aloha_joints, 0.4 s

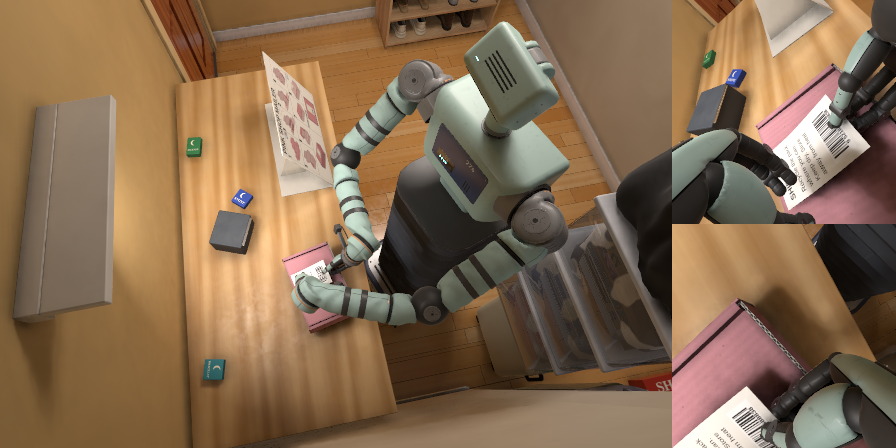R joints 47 12 -61 91 59 -115 -64, 463 -2 106, 88 -10 -46, -46 5 -89, 0, tips 13 33 104, 18 41 105, 4 42 105. L joints 62 17 -46 55 98 -92 -19, 538 36 136, -3 24 -97, -10 97 24, 26, tips 13 -20 104, 18 -59 105, 3 -59 105. Torso joints 389. Base. Camera 575 314 1300, -17 -34 -93, -87 49 -2
[1.090, 0.299, -0.797, 0.966, 1.702, -1.598, -0.334, 0.33, 0.013, -0.020, 0.104, 0.018, -0.059, 0.105, 0.003, -0.059, 0.105, 0.823, 0.212, -1.061, 1.588, 1.033, -2.001, -1.111, 0.00, 0.013, 0.033, 0.104, 0.018, 0.041, 0.105, 0.004, 0.042, 0.105, 0.389, 0.000, 0.000, 0.000]

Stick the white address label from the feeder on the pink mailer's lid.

[1.100, 0.187, -0.811, 0.808, 1.629, -1.494, -0.424, 0.33, 0.013, -0.020, 0.104, 0.018, -0.058, 0.105, 0.003, -0.059, 0.105, 0.822, 0.213, -1.062, 1.586, 1.032, -1.995, -1.115, 0.00, 0.015, 0.044, 0.100, 0.017, 0.036, 0.103, 0.003, 0.039, 0.104, 0.389, 0.000, 0.000, 0.000]
